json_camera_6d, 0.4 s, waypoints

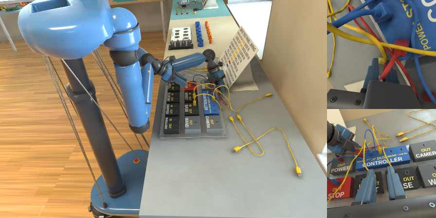R 109 -143 1224, 84 45 30, -5 62 -78, 25. L 346 -114 1384, 41 84 35, -58 -6 81, 15. Base. Camera 807, -9 -80 -60
{"right": {"position": [0.109, -0.143, 1.224], "rotation": [0.536, -0.642, -0.548, -0.051, 0.623, -0.780], "gripper": 0.025}, "left": {"position": [0.346, -0.114, 1.384], "rotation": [-0.709, 0.532, -0.463, -0.577, -0.061, 0.814], "gripper": 0.015}, "base": [0.000, 0.000, 0.000]}

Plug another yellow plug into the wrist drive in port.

{"right": {"position": [0.109, -0.143, 1.224], "rotation": [0.536, -0.642, -0.548, -0.051, 0.623, -0.780], "gripper": 0.025}, "left": {"position": [0.351, -0.137, 1.370], "rotation": [-0.708, 0.591, -0.386, -0.564, -0.145, 0.813], "gripper": 0.000}, "base": [0.000, 0.000, 0.000]}
